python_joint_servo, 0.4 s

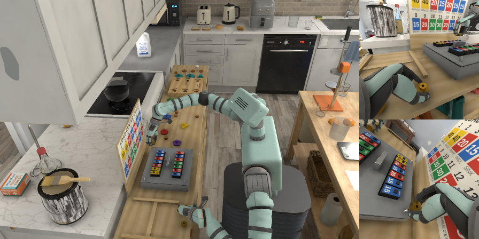R joints 85 60 -69 76 128 -65 -16, 619 -188 945, 1 0 -100, 48 88 0, 21, tips 14 22 104, 20 55 105, 6 56 105. L joints -1 60 -13 138 59 -48 78, 376 179 858, 2 -70 -71, -100 -3 0, 14, tips 13 -20 104, 13 -56 105, 5 -37 55. Torso joints 206. Base. Camera 231 1020 2012, 15 -80 -58, -99 -15 -4
right.servo_j([1.477, 1.044, -1.210, 1.325, 2.231, -1.133, -0.280])
right.gripper.move(0.021)
right.move_thumb(0.014, 0.022, 0.104)
right.move_index(0.020, 0.055, 0.105)
right.move_middle(0.006, 0.056, 0.105)
left.servo_j([-0.016, 1.052, -0.224, 2.412, 1.035, -0.842, 1.368])
left.gripper.move(0.014)
left.move_thumb(0.013, -0.020, 0.104)
left.move_index(0.013, -0.056, 0.105)
left.move_middle(0.005, -0.037, 0.055)
torso.move(0.206)
base.move(0.000, 0.000, 0.000)

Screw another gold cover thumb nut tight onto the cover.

right.servo_j([1.476, 1.044, -1.210, 1.323, 2.231, -1.134, -0.280])
right.gripper.move(0.006)
right.move_thumb(0.015, 0.039, 0.099)
right.move_index(0.019, 0.045, 0.103)
right.move_middle(0.006, 0.048, 0.102)
left.servo_j([0.249, 1.123, -0.342, 2.488, 1.052, -1.306, 1.629])
left.gripper.move(0.000)
left.move_thumb(0.014, -0.031, 0.102)
left.move_index(0.015, -0.045, 0.102)
left.move_middle(0.005, -0.038, 0.053)
